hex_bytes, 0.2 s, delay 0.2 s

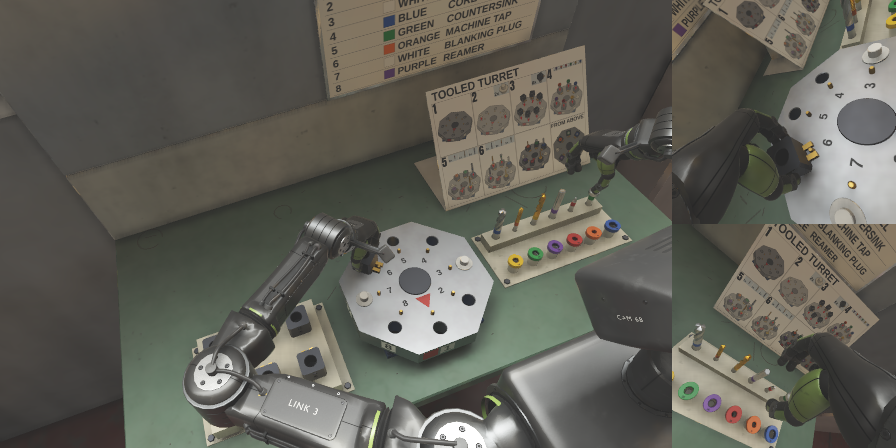R 442 729 669, 0 100 0, -35 0 94, 48, tips 15 15 124, 24 78 125, 6 78 125, -10 40 66, -22 39 59. L -17 830 574, 0 100 0, -43 0 -90, 40, tips 14 -19 124, 23 -74 125, 6 -74 125, -10 -43 56, -22 -42 51. Base. Camera 929, -7 78 63, 100 10 0

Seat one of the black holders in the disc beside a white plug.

8008008008008008007FF80080080080080080080080080080080080080080080080080080080080080077A80285680180479E80380279E80280180880D800800800800800800
